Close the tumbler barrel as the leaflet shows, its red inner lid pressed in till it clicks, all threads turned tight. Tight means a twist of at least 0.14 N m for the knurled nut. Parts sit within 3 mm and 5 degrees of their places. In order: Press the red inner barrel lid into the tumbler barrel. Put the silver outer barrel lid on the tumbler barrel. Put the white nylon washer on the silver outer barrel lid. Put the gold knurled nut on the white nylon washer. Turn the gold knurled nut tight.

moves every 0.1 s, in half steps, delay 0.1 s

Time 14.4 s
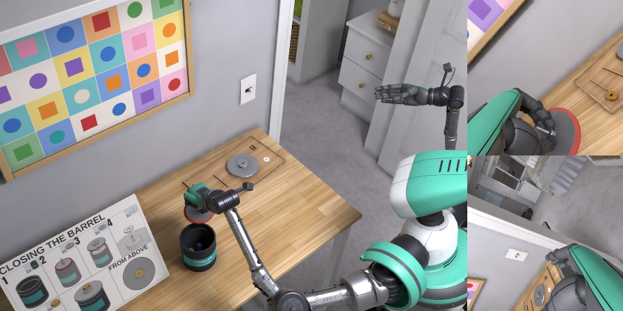C547 R640771584403501474476539589096t515488623i521606624m504606625r487607622l472604602e713844571 L483811485488599510560515421009t515468624i524445625m507443625r489457556l478458551e546812406

L504510408493500485500
L501508427t501490497i499504499
L500504452
L501504478
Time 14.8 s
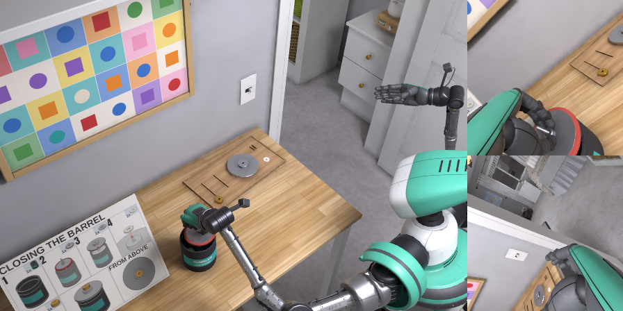C547 R640771584403501474476539589096t515488623i521606624m504606625r487607622l472604602e713844571 L483813469495600507560509421009t515468624i524445625m507443625r489457556l478458551e550812397

hold
hold
hold
hold
hold
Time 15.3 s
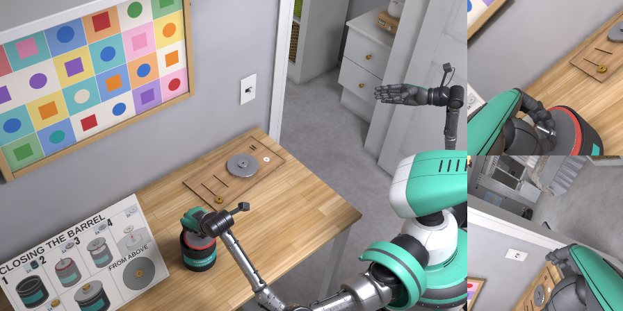C547 R640771584403501474477539589096t515488623i521606624m504606625r487607622l472604602e713844571 L483813469495600507560509421010t515468624i524445625m507442625r489457556l478458551e550812397

hold
L499498498
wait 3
L497504503
L494508507499500503500
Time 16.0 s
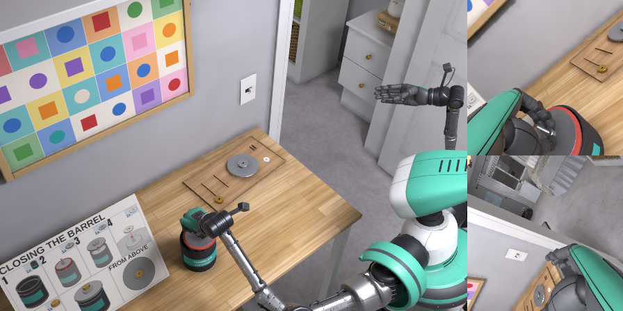C547 R640771584403501474477539589096t515488623i521606624m504606625r487607622l472604602e713844571 L483813468495600507560509421010t515468624i524445625m507442625r489457556l478458551e550812397

L493510510
L495510509
hold
hold
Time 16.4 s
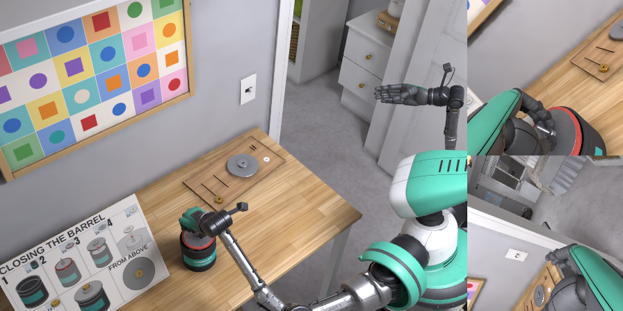C547 R640771584403501474477539589096t515488623i521606624m504606625r487607622l472604602e713844571 L482815470494600506560509421010t515468624i524445625m507442625r489457556l478458551e550813398

hold
L500500500
L500502500501500502500
L500506500
L500508500
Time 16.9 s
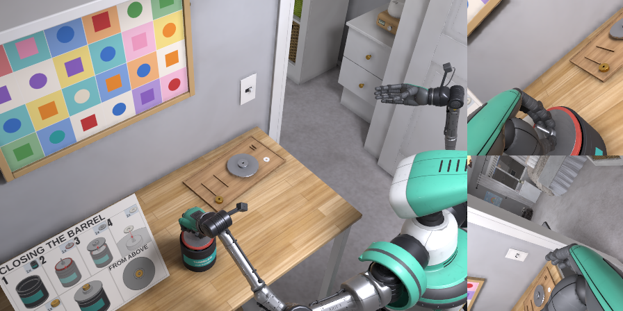C547 R640771584403501474477539589096t515488623i521606624m504606625r487607622l472604602e713844571 L481816470493600507560510421010t515468624i524445625m507442625r489457556l478458551e550813397

L500508500
hold
hold
hold
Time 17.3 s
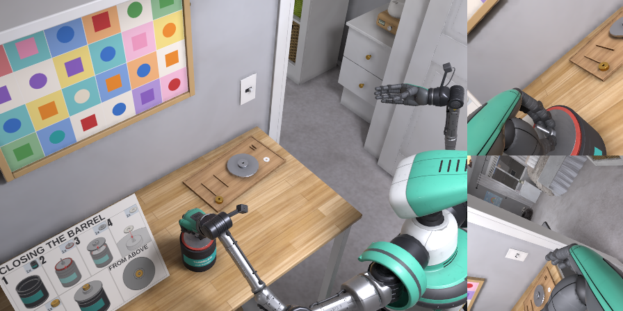C547 R640771584403501474477539589096t515488623i521606624m504606625r487607622l472604602e713844571 L481817471493600507560510421010t515468624i524445625m507442625r489457556l478458551e550813396

L499502498
L501506497
L501510497
L501510497e503492492
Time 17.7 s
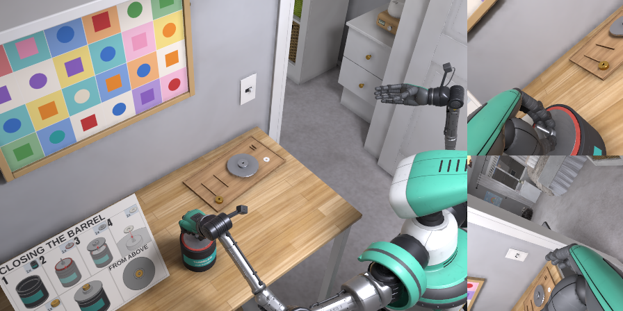C547 R640771584403501474477539589096t515488623i521606624m504606625r487607622l472604602e713844571 L481819470493600507560510421010t515468624i524445625m507442625r489457556l478458551e551813396

L500510500
L500508500
L499512498
L500512500
